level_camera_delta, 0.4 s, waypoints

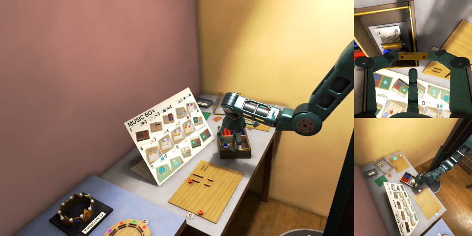R 170 656 911, -18 98 5, -66 -8 -74, 45, tips 0 -38 152, 33 19 152, -14 8 146. Base. Camera 734, -5 48 87, 99 10 0

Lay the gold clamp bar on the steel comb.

R536517547500487499485t500517496i479488493m500500500 B500500500
